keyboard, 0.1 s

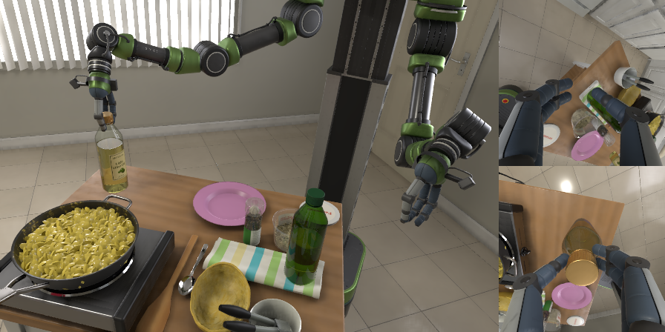R -395 487 1005, 1 100 0, -5 0 100, 33, tips 0 -26 146, 12 23 147, -12 24 147. L 400 499 645, -27 91 -32, -77 -40 -50, 28, tips 0 23 145, 12 -22 147, -12 -22 147. Camera 725, 4 52 85, 100 -7 0

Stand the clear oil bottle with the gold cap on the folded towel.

R> x5 index 0 -1 0 middle 0 -1 0
